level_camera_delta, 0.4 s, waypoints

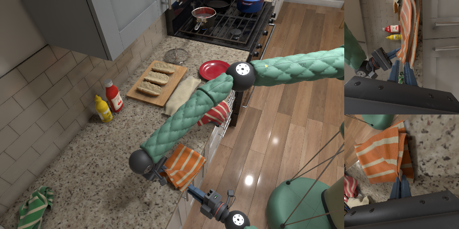R -114 894 443, 26 91 31, -59 41 -69, 3. L 3 893 345, -76 7 65, -13 96 -25, 14. Base. Camera 1366, -6 76 64, 100 8 0

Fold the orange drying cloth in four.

R499501500500500500497 L510499491500500500500 B500500500
